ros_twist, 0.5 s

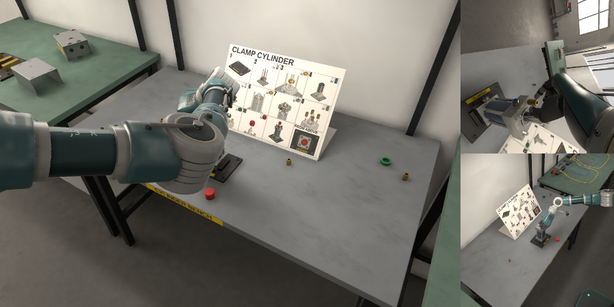R 661 -65 193, 49 17 -85, -32 95 0, 9, tips 15 30 124, 15 64 125, 6 43 74, -10 40 66, -22 39 60. Base. Camera 56 -583 771, 61 42 -67, 52 -85 -6

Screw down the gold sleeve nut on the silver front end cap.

twist: {linear: {x: 0.000, y: 0.000, z: -0.001}, angular: {x: -0.02, y: 0.01, z: -0.19}}
gripper: {position: 0.000}
thumb: {thumb_x: -0.002, thumb_y: 0.015, thumb_z: 0.000}
index: {index_x: 0.001, index_y: -0.010, index_z: 0.000}
middle: {middle_x: 0.000, middle_y: 0.000, middle_z: 0.000}
ring: {ring_x: 0.000, ring_y: 0.000, ring_z: 0.000}
little: {little_x: 0.000, little_y: 0.000, little_z: 0.000}
cmd_vel: {linear: {x: 0.000, y: 0.000}, angular: {z: 0.000}}
